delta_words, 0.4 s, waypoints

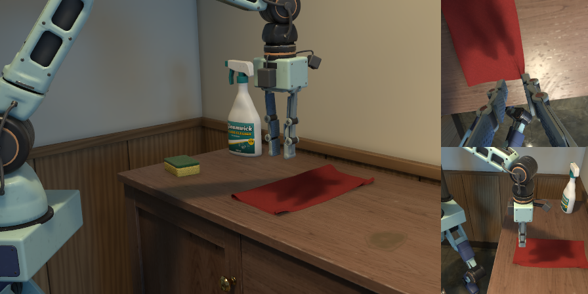R 113 293 1185, 0 100 1, 69 1 -73, 27. Camera 429, -1 24 97, 100 5 0

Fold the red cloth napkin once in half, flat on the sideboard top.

R right 7 up 6 away 23 tipaway 0
